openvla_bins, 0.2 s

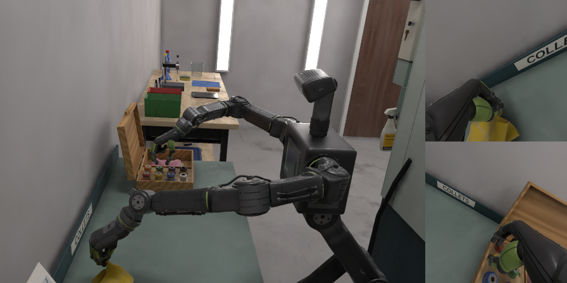R -206 82 1560, -12 98 14, -99 -10 -12, 26, tips 15 26 124, 24 67 125, 6 67 125, -10 40 66, -22 39 59. L -311 341 1101, -10 93 35, 96 0 28, 0, tips 15 -44 124, 23 -48 125, 6 -47 125, -9 -40 60, -21 -40 54. Base. Camera 792, 7 -94 -35

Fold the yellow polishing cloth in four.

128 128 128 128 128 128 69 128 128 128 128 128 128 128 128 128 128 128 128 128 128 128 131 117 128 129 128 129 0 128 128 128 128 128 128 128 128 128 128 128 128 128 128 127 128 128 128
